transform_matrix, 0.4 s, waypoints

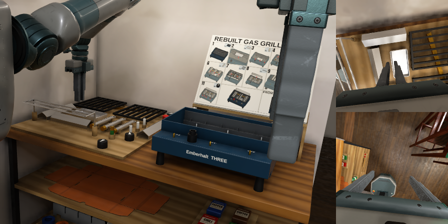R 668 -94 361, 0 0 -100, 0 -100 0, 128. L -107 770 100, 0 0 -100, 13 99 0, 16. Base. Camera 644 -469 468, -26 92 -27, 95 29 8
right matrix: 1.000 0.000 -0.002 0.668 0.000 -1.000 -0.001 -0.094 -0.002 0.001 -1.000 0.361; gripper: 0.128
left matrix: -0.991 0.134 -0.004 -0.107 0.134 0.991 -0.001 0.770 0.004 -0.002 -1.000 0.100; gripper: 0.016
base: 0.000 0.000 0.000

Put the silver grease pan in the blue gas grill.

right matrix: 1.000 0.000 -0.001 0.668 0.000 -1.000 0.000 -0.095 -0.001 0.000 -1.000 0.361
left matrix: -0.991 0.134 0.000 -0.104 0.134 0.991 -0.001 0.765 0.000 -0.001 -1.000 0.033
